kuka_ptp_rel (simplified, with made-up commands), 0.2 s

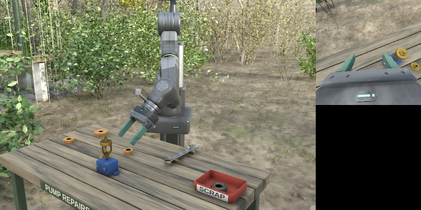R joints -9 50 84 -71 41 -69, 733 -57 183, 49 -55 -68, -74 -67 1, 83. Torso joints 481. Base. Camera 1723 226 570, -95 -16 -25, -17 99 -1

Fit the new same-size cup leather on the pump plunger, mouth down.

PTP_REL {A1 4.54, A2 -1.29, A3 2.09, A4 -0.33, A5 -0.06, A6 1.19}
